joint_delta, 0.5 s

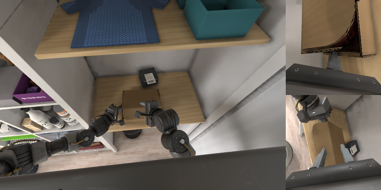R joints -8 1 -33 122 13 -68 -80, 445 -41 198, 62 35 -71, 76 -1 65, 46. L joints 26 30 -82 89 22 -23 -46, 527 81 84, 73 -48 -49, -41 26 -87, 0. Torso joints 941. Base. Head -6 57. Camera 139 -8 824, 53 -5 -85, -10 -99 0

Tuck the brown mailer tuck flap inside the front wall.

R513496448470586521470500 L501497499492492497504500 B500500500 E499500
